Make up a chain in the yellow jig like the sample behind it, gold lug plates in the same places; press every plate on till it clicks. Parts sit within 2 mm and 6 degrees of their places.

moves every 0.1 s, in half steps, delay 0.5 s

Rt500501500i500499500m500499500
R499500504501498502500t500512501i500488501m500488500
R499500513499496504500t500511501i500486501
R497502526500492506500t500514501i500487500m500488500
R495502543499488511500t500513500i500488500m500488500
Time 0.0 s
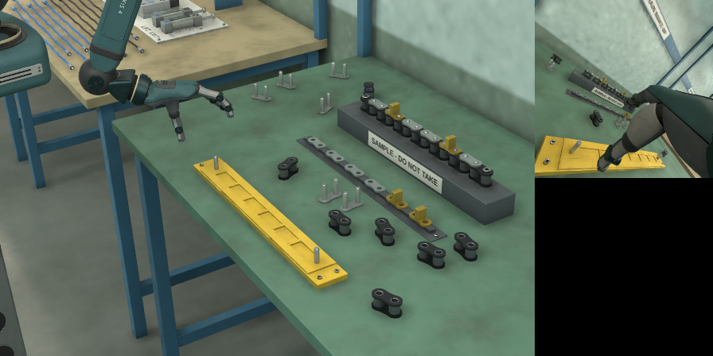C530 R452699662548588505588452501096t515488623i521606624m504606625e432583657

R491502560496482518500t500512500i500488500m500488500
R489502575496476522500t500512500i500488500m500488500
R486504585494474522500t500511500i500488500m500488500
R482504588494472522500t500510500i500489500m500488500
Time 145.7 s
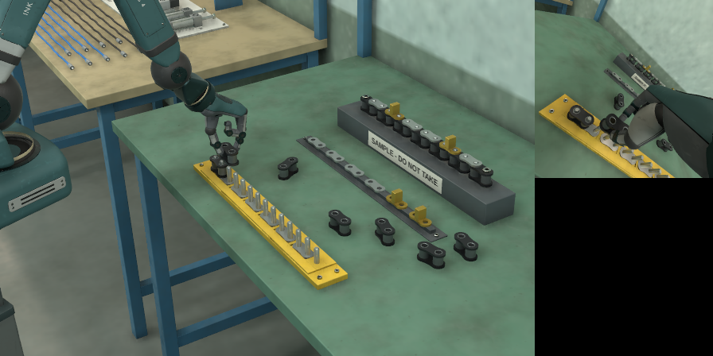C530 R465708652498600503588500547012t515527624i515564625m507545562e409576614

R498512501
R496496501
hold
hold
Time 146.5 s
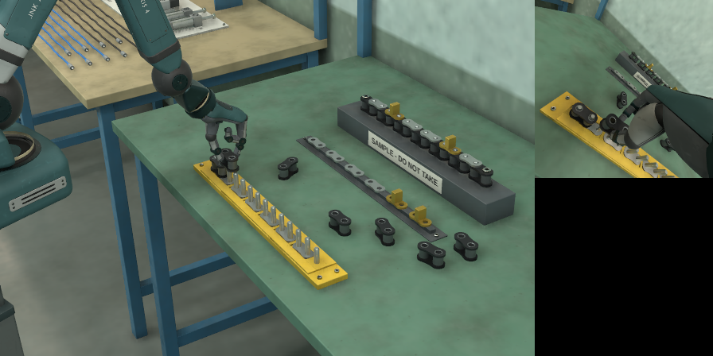C530 R464711652498600503588500547012t515527624i515564625m507545562e411578616

hold
R504506499
R506512500499498498500
R506514500
R504510499
R502508499
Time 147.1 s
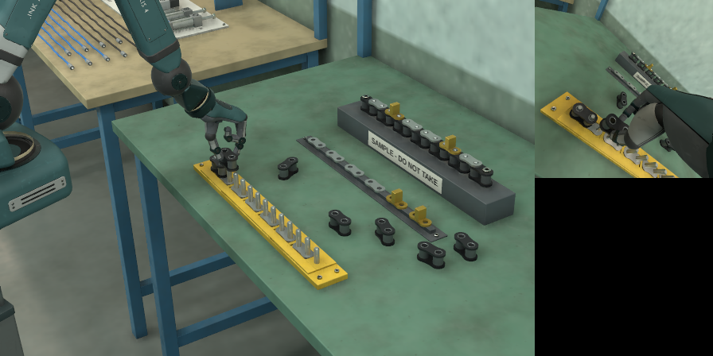C530 R464711652498600503588500547012t515527624i515564625m507545562e411578616

R500506500500500500500
R500504500
hold
hold
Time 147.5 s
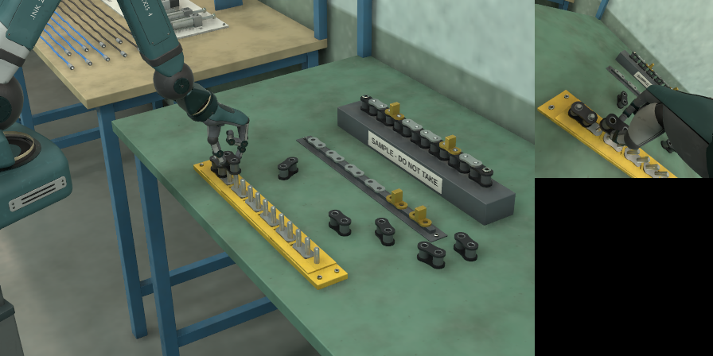C530 R466714652499600502588500547012t515527624i515564625m507545562e414580617

hold
hold
hold
R498500499
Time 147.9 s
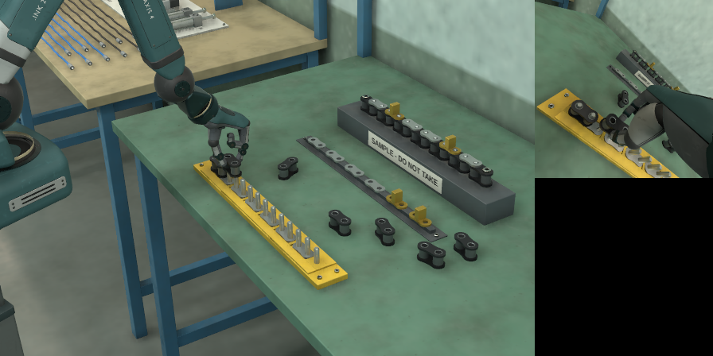C530 R466715652499600502588500547012t515527624i515564625m507545562e414580618

hold
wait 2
R500506500
R500514500
R500526500
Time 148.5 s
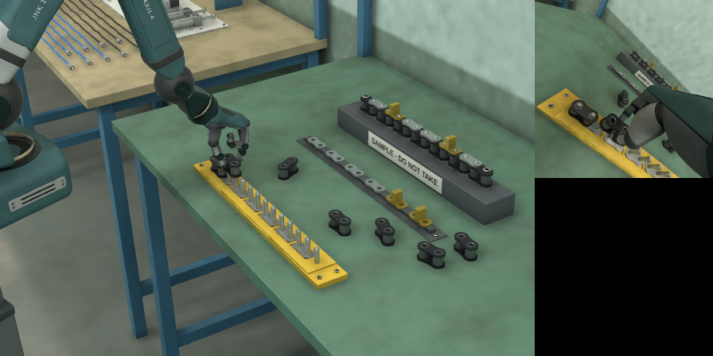C530 R466715652499600502588500547012t515527624i515564625m507545562e414580618

R500534500
R500532500
R500522500t501506499i501495499
Rt500502500i500498500
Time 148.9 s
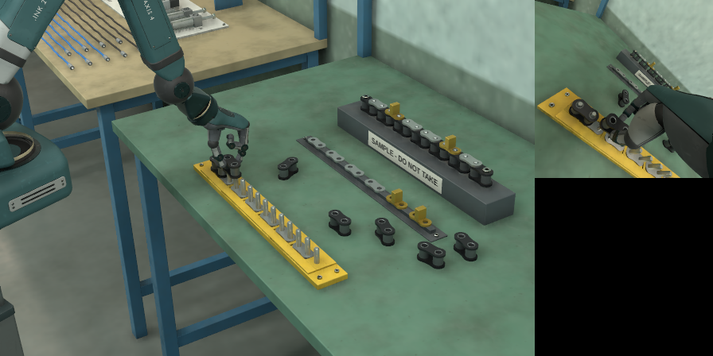C530 R466716652499600502588500547012t515527624i515564625m507545562e415581618

R500498500t500499500i500501500
Rt500497500i500503500
Rt500495500i500505500
R499498498t500495500i500506500m500499505
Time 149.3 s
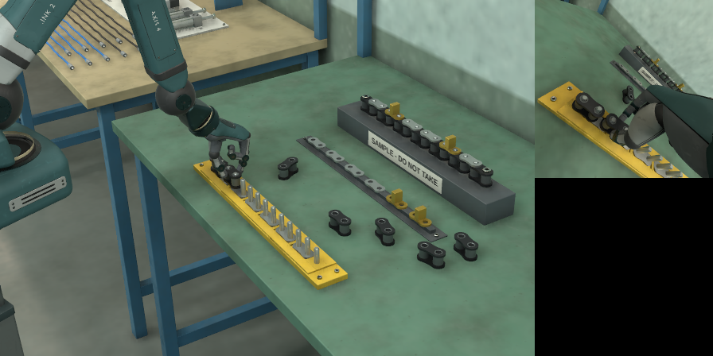C530 R466722652499600502588500547012t516527624i515564625m507545562e420586621

Rt500497500m500499506
Rt500499500m500500507
Rm500500506
R501498502t500496500i500504500m500500505
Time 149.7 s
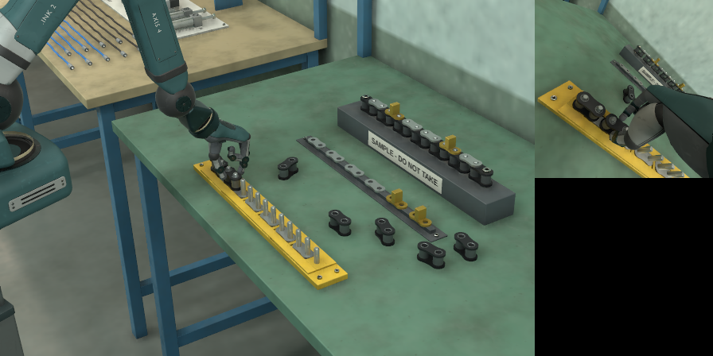C530 R466722652499600502588500547016t515525624i515566626m507545562e420586621

R501490502m500500502
R502480501m500500502
R510466506501498496500
R521460515502496491500
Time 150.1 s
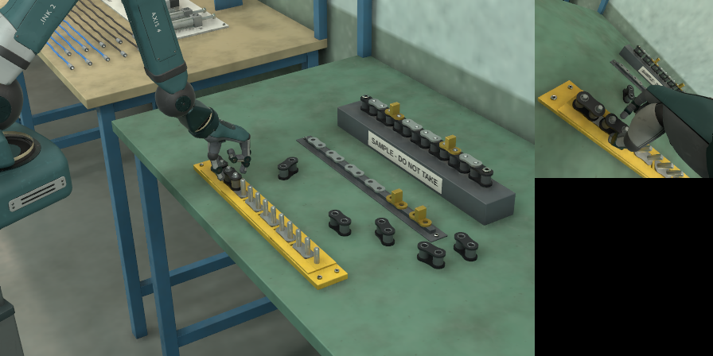C530 R465722652499600502588500547022t515522624i515572626m507544569e420585621

R541472530504492482500
R560490544506490476500
R572510553507488471500
R575520556509490471500
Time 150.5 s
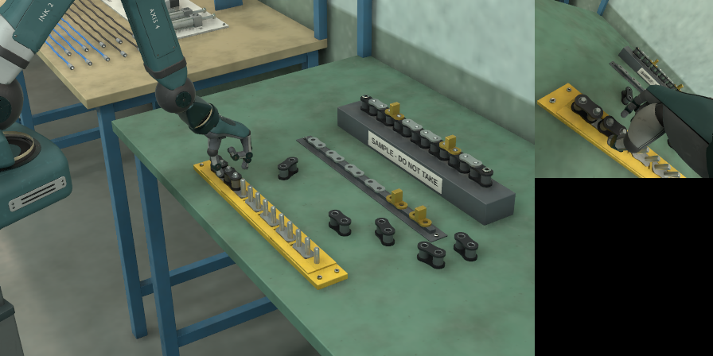C530 R466718653500600503588499548027t515518624i515575626m507544573e417583619

R565524549509492473500
R552522540508494477500
R536516527506496484500
R523512517505498488500
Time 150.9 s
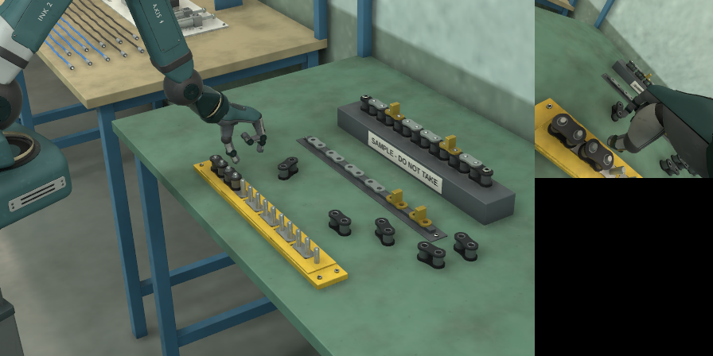C530 R478715661515599506583484553027t515518624i515576626m507544574e420586622

R510506508
hold
hold
hold
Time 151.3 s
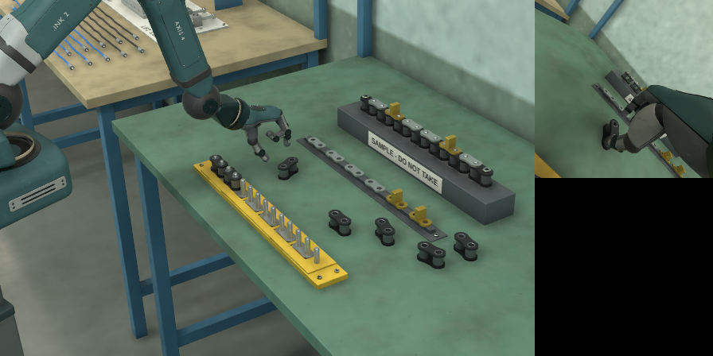C530 R489719669529595512577470556027t515518624i515576626m507544574e426594626

R499510502
R499518502
R499526502
R500528500
R505520497
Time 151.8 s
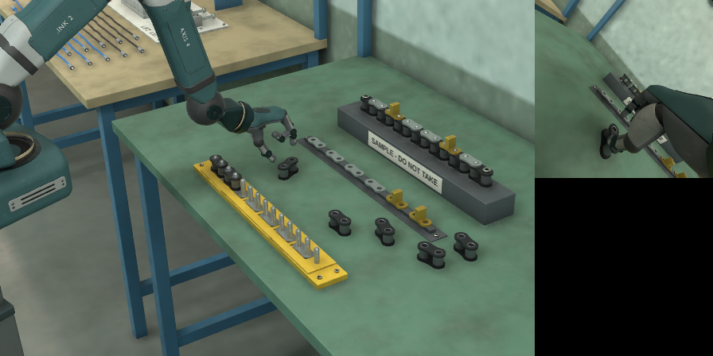C530 R492720671532594514576466556027t515518624i515576626m507544574e428598628

R511506495500502500500
R517500487500504500500
R522500482500506500500
R526500481500506500500
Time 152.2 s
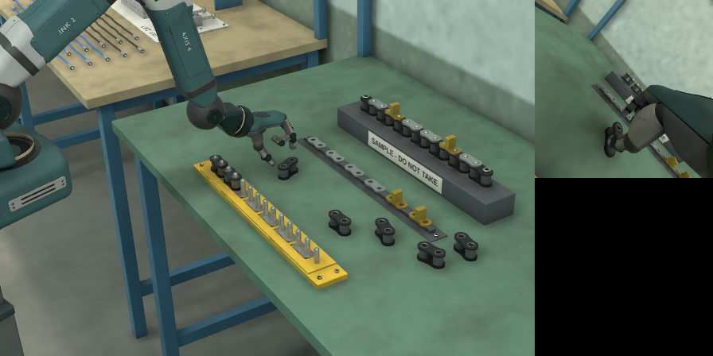C530 R491723671532594514576466556027t515518624i515576626m507544574e430600629

R528500482500506500500
R529500486
R530500490500504500500
R531498494500504500500
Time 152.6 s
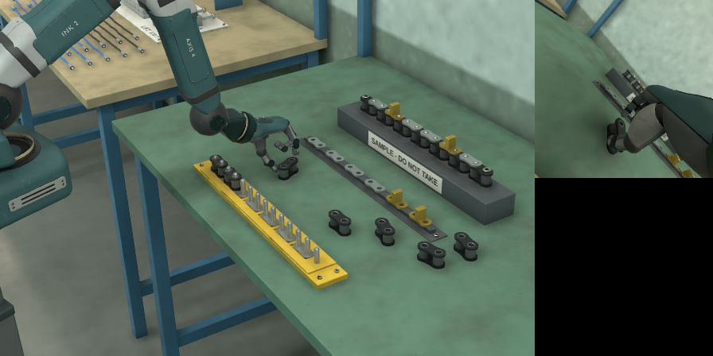C530 R494726669533594513577466554027t515518624i515576626m507544574e432603628

R530498496t499501500
R530498502500502500500
R528500503500502500500
R518500504t500501500
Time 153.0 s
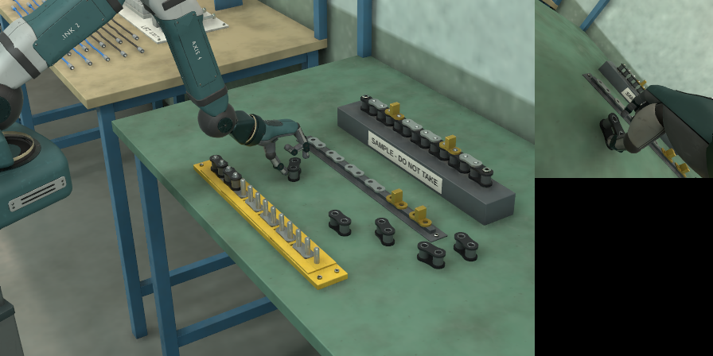C530 R499726666533594512579466552028t515517624i515576626m507544574e433604627

R506500500
R496500499
R493500496t500502500i500498500
R494500500495498505500t501505499i501494499m500500499
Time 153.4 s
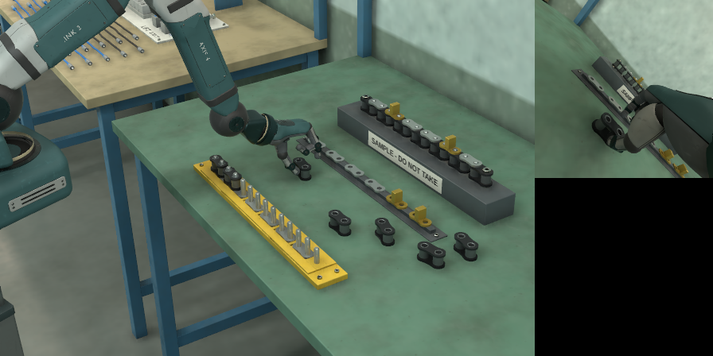C530 R506726666533594511580466550028t515517624i515576626m507544574e435606626

R497498503491498513500t501509499i501491499m500500497
R498498507487498522500t501500500i500501500m500500501
R496500509483496528500t500497501
R497498511481494528500
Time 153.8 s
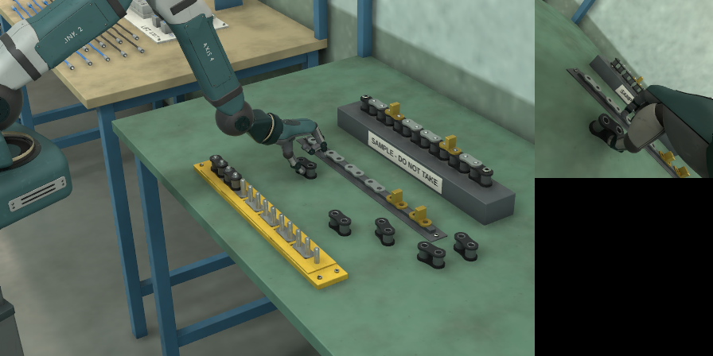C530 R507726666533594511580466549027t515518624i515576626m507544574e436606626

R496498509482494526500i500501500
R498498507487496520500
R499498504493498512500
R499498502496500507500
